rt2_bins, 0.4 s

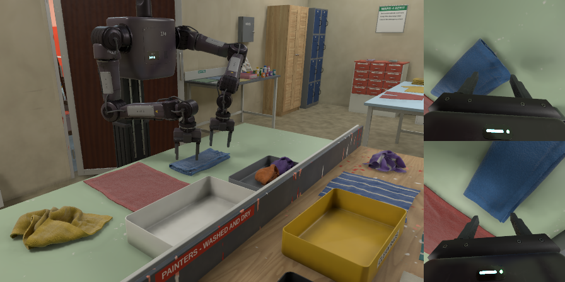R 420 -125 73, -4 -2 -100, 75 66 -5, 72. L 419 101 70, -8 -6 -99, 74 66 -10, 72. Base. Camera 1298 -1048 562, -60 74 -31, 78 63 0

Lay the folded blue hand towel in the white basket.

0 123 129 126 136 122 175 89 122 127 127 127 129 175 88 128 128 128
